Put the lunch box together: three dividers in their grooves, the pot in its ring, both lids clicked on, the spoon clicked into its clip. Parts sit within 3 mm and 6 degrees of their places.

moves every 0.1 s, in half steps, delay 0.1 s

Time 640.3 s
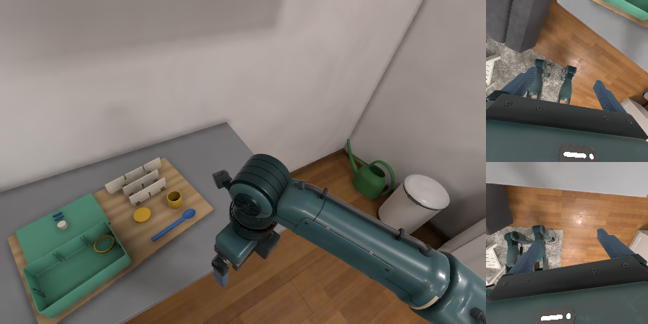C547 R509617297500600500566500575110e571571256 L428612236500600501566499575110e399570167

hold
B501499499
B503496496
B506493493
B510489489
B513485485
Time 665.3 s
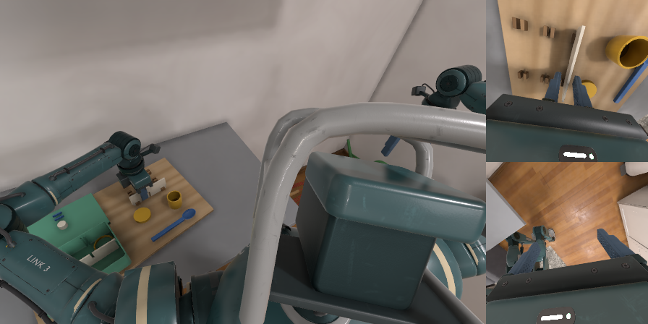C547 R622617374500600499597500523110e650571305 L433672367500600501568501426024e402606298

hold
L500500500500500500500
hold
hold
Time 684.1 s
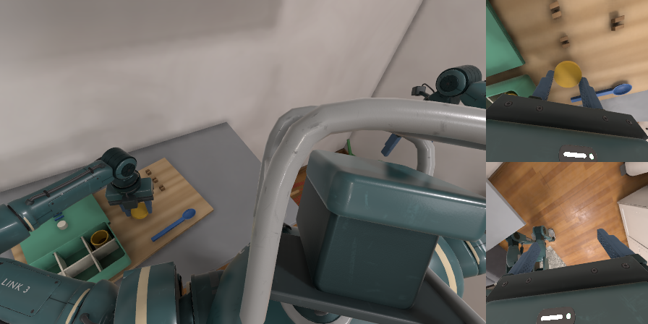C547 R622617374500600499597500523110e650570305 L435667349500600501598499520049e397605285

L459438449498516499500
L444462434498522499500
L438486427498524499500
L440500429500522500500
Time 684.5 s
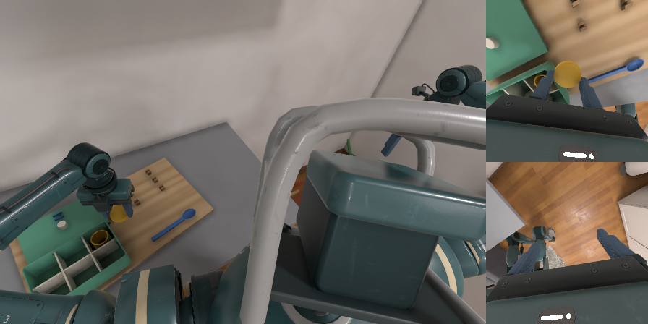C547 R622617374500600499597500523110e650570305 L425657337501600500600499506049e395604271

L451504439500516500500
L466510459498510499500
L481514478
L491510490
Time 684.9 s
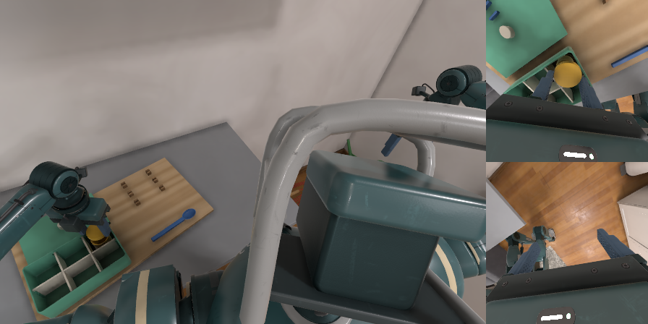C547 R622617374500600499597500523110e650570305 L416658326501600500600499496049e395608254

hold
hold
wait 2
L501512503
L501522503
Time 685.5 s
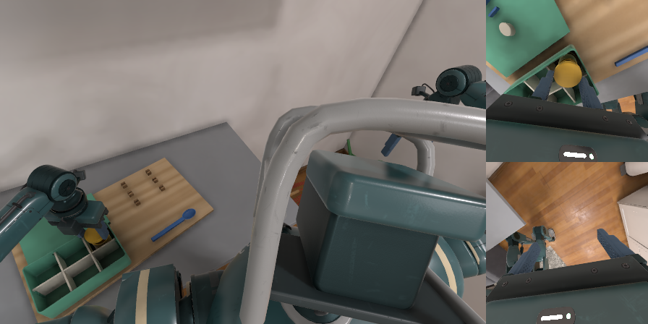C547 R622617374500600499597500523110e650570305 L415659325501600500600499496049e396609252

L502524501499500502500
L500518500
L500514500
L500512500
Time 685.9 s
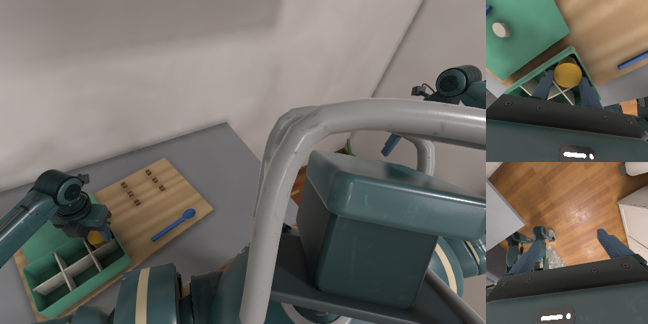C547 R622617374500600499597500523110e650570305 L415663326500600500600500496049e396609253

L500508500
hold
hold
L500502500501500498510
L500502500501500498505
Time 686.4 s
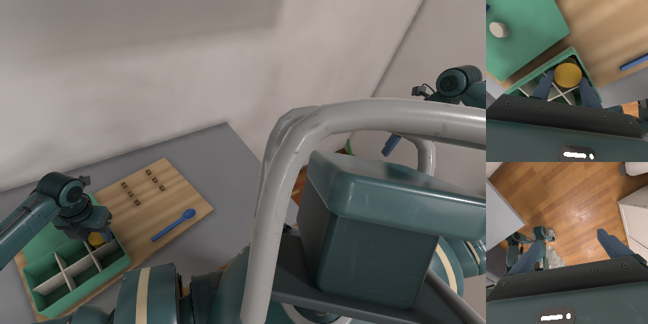C547 R622617374500600499597500523110e650570305 L415665326500600500600500496049e396609253

hold
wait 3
L500498500
L500492500
L500490500
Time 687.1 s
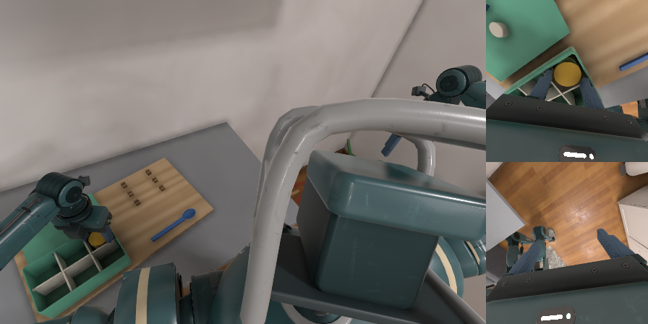C547 R622617374500600499597500523110e650570305 L415665326500600500600500496054e396609253

L500494500500500500468
L500498504
L499498506
L499498506
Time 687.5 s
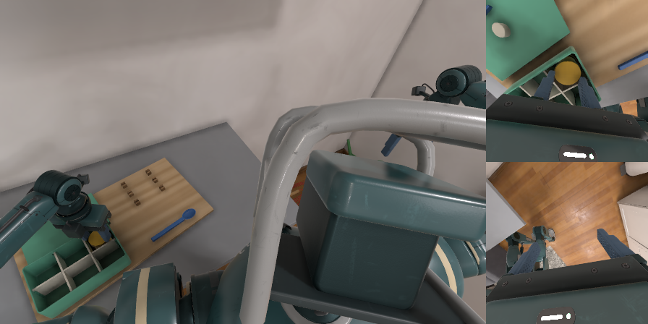C547 R622617374500600499597500523110e650570305 L415663326500600500600500496041e396609253

L499498506
L500502504
L501506503
L500510500
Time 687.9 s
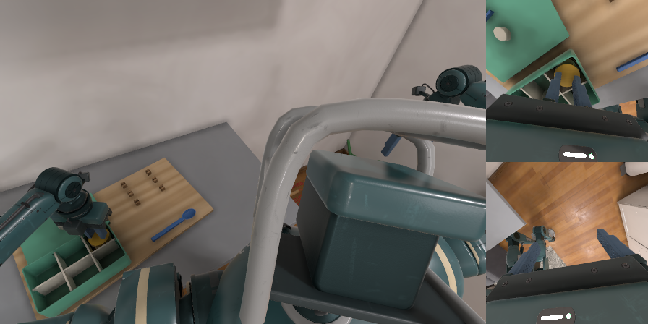C547 R622617374500600499597500523110e650570305 L415663327501600500600499496022e395609254

L500514500
L500514500
L501514498
L501520498
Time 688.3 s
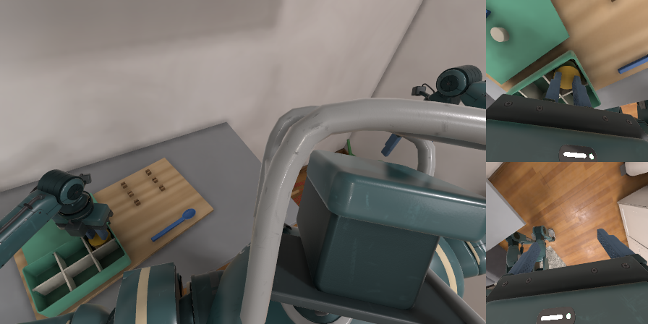C547 R623617374500600500597500523110e650570305 L415665327500600500600500496022e395609255

L501524498
L501524498
hold
L501518498
L501512498
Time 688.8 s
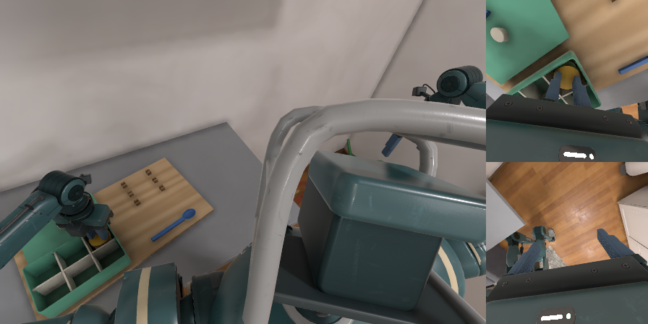C547 R623617374500600500597500523110e650570305 L415665327500600501600500496022e395609255

L501508498
L501502498
hold
hold
hold
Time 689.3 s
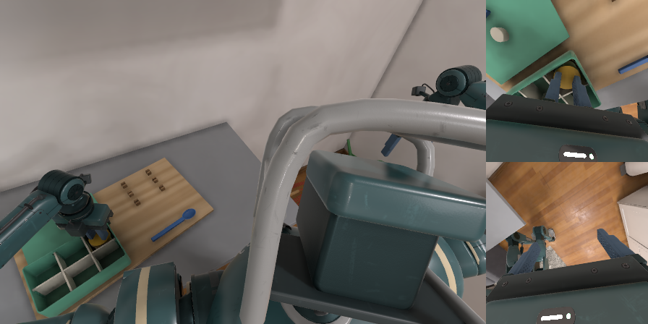C547 R622617374500600499597500523110e650570305 L415665327500600500600500496022e395609255

L498486499
L495470502500494500508
L483468508500478500500
L471478511500460500500
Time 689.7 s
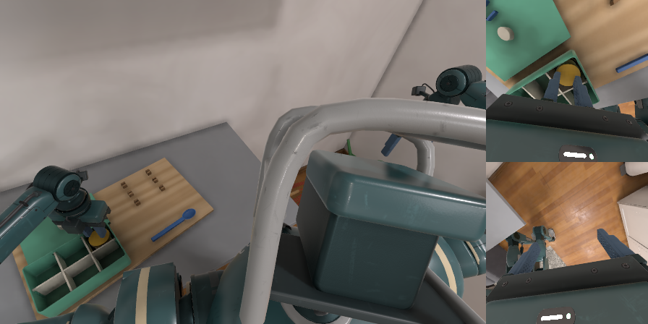C547 R622617374500600499597500523110e650570305 L414661328500600500600500500030e395609254

L463488514500446500500
L461492513500436500500
L461496513499432502500
L460498515499430502500
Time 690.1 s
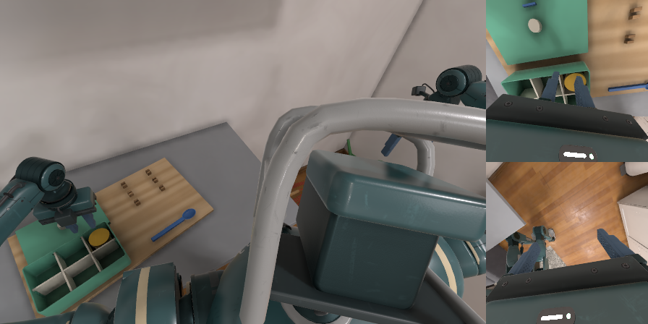C547 R622617374500600499597500523110e650570305 L406658330501600500591499542031e395608256

L460500515500430500500
L461500513500432500500
L463500514499432502500
L462500516501432503500
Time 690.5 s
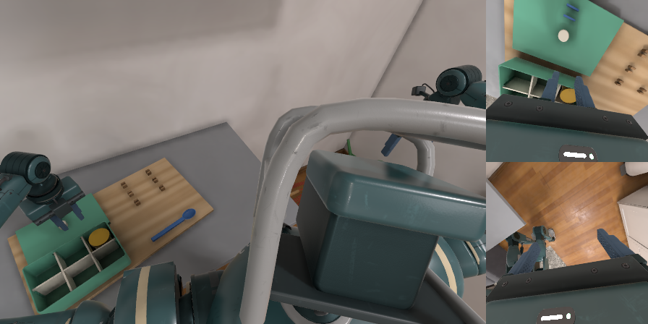C547 R622617374500600499597500523110e650570305 L398658334501600500558500582031e395608258

L460502515502432501500
L461504513500432500500
Re498500499 L461506513499432502500e499490517
L463510514499436502500
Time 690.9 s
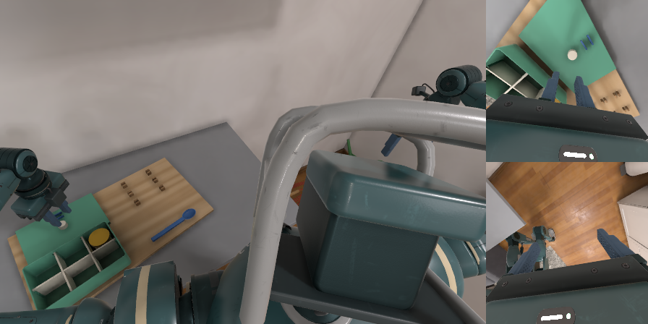C547 R622617374500600499597500523110e650570305 L389659337501600500510500600031e395608261

L468516512502452501500
L476528509500472500500
L485532504500486500500
L496530500
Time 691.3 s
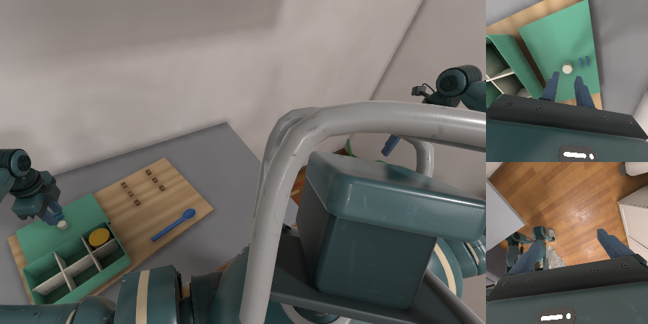C547 R622617374500600499597500523110e649570305 L383663339500600500478500598031e395607265

L501518498
hold
hold
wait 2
L500520500
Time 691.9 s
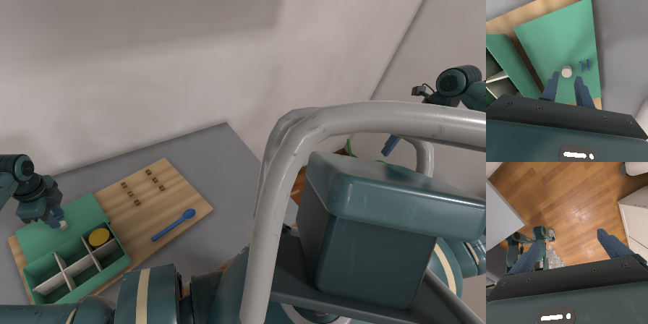C547 R622617374500600499597500523110e649570305 L383666339500600500477500597031e395607265

L498540499500502500500
L498542499
L500532500
L500518500
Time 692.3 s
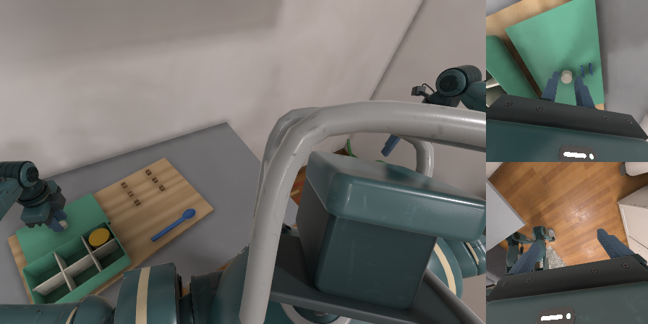C547 R622617374500600499597500523110e649570305 L383673339500600500478500598031e395608265

hold
hold
L500500500500500500469
hold
hold
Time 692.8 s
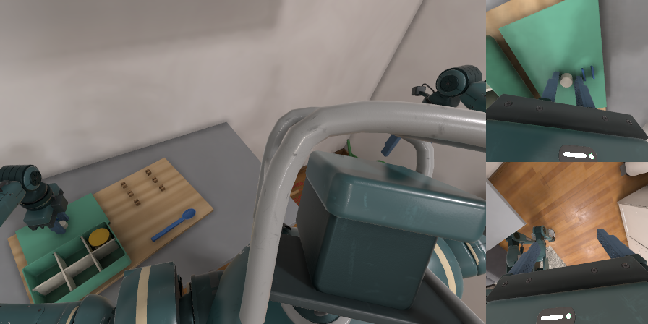C547 R622617374500600499597500523110e649570305 L383675339500600500478500598030e395609265

hold
hold
hold
L502482501
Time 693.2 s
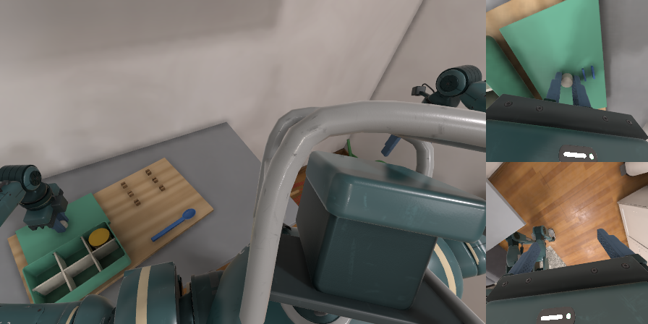C547 R622617374500600499597500523110e649570305 L383675339500600500478500598021e395609265

L502462501
L500442500
L500432500
L500442500
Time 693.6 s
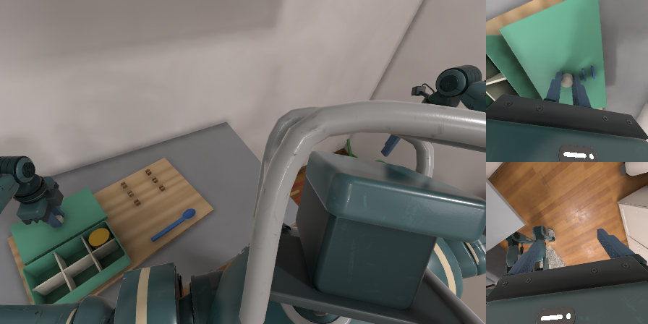C547 R622617374500600499597500523110e649570305 L383666339500600500478500598021e395608265

L500460500500504500500
L503474497500520500500
L505482494500536500500
L508488492500552500500
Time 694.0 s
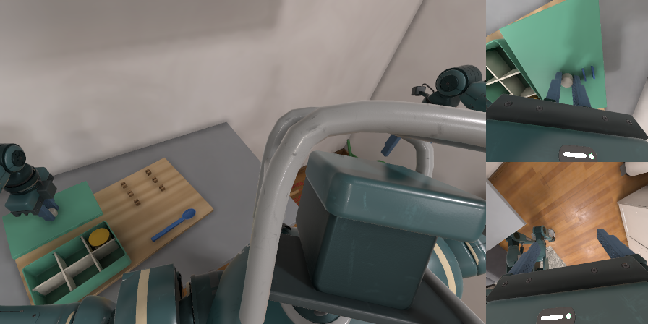C547 R622617374500600499597500523110e649570305 L383658339500600500488500599021e395607264

L509490491500564500500
L510494487500568500500
L512494488498570499500
L512496488498570499500
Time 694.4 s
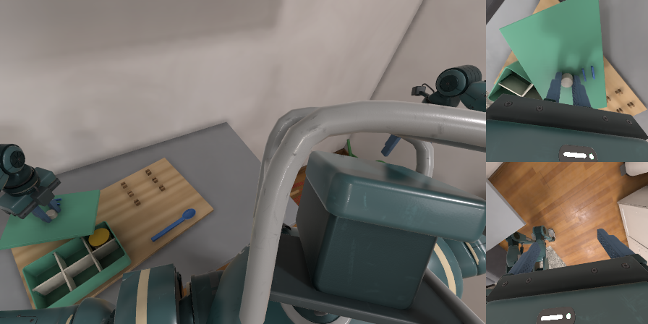C547 R622617374500600499597500523110e649570305 L385656336500600500536500593021e395607262

L512496488501570498500
L510496487501570498500
L510498487500570500500
L512500488498570499500
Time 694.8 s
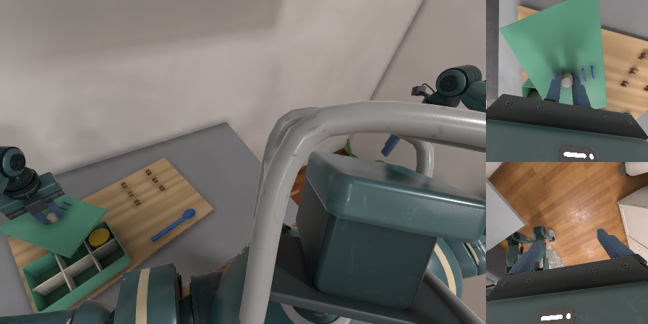C547 R622617374500600499597500523110e649570305 L388655334500600500578500562021e395608259

L512498488498570499500
L510498487500572500500
L511500485500572500500
L512500488500570500500
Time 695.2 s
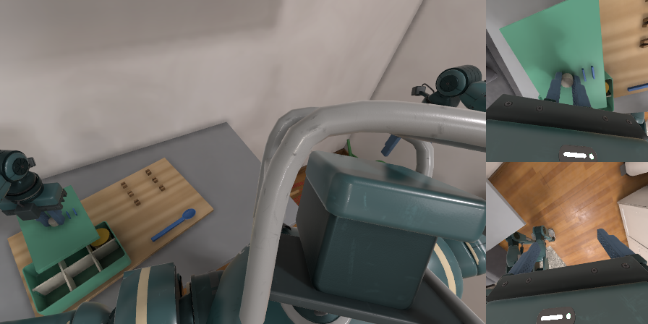C547 R622617374500600499597500523110e649570305 L390655331500600500599500513021e395608257

L512498488500570500500
L510498487500570500500
L510500487500570500500
L512500488501570498500
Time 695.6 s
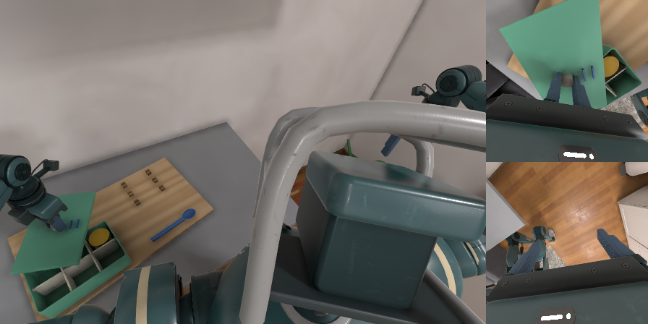C547 R622617374500600499597500523110e649570305 L393655328499600500592501460021e396609254

L512500488501570498500
L510500487500570500500
L510498487500570500500
Re500500500 L512498488500568500500e503510488
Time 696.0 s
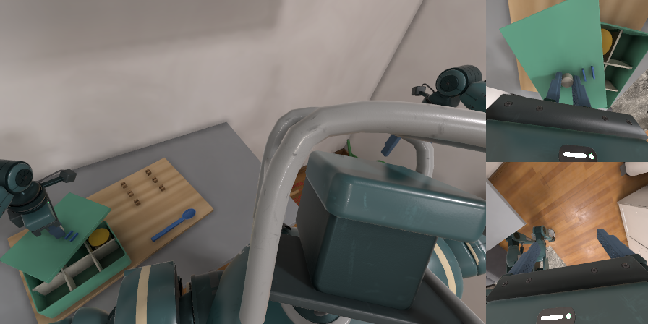C547 R622617374500600499597500523110e649570305 L395655325499600500559501419021e396609250

L512500488500560500500
L511500490500546500500
L509504489500526500500
hold
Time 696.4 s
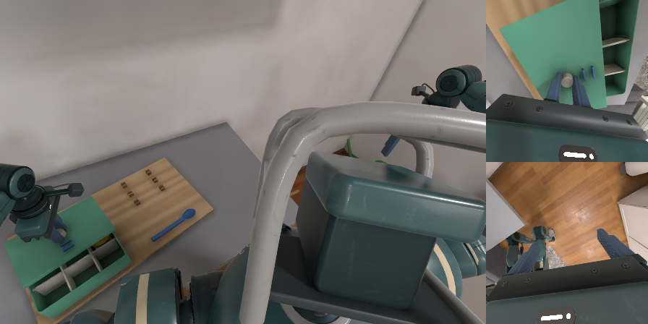C547 R622617374500600499597500523110e649570305 L397655323499600501524501403021e397611248

L501500498500502500500
hold
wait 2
L515500485498500499500
L529500469
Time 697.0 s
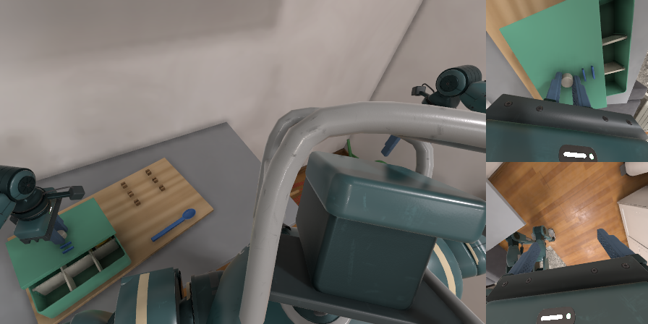C547 R622617374500600499597500523110e649570305 L398656322499600501521501402021e397611247

L538498458494502499500
L542500455492502499500
L533510464
L521518478496500498500
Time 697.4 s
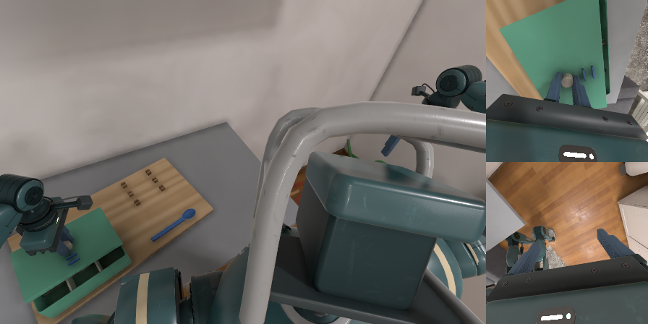C547 R622617374500600499597500523110e649570305 L405656314499600497520497402021e399613242

L511518490
L503514497
L500508496
L500502496
